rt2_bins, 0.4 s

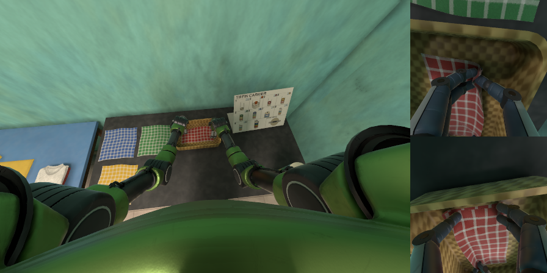R 575 -111 23, -1 14 -99, -100 6 2, 63, tips 0 -40 146, 12 40 147, -12 40 147. L 610 97 26, 0 0 -100, 100 -1 0, 0, tips 0 2 143, 12 -11 145, -12 -10 145. Base. Camera 95 -7 962, 43 -5 -90, -11 -99 0

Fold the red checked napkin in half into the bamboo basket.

0 128 128 128 128 128 128 71 128 122 127 128 134 127 128 130 128 128 128 128 128 128 128 255 128 128 128 128 128 128 128 128 128 128 128 128
